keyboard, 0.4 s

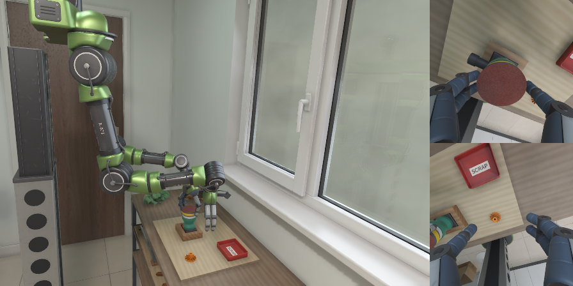R 6 551 1024, 0 100 0, 17 0 -98, 84, tips 0 -51 145, 12 50 147, -12 50 147. L -86 617 1242, -1 100 0, 74 0 -68, 72, tips 0 46 145, 12 -43 146, -12 -43 146. Base. Camera 1526, 1 22 98, 100 -6 0

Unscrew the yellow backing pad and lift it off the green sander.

R> x1 L> a1 f1 w1 i1 e38 z9 thumb 0 3 0 index 0 -4 0 middle 0 -3 0
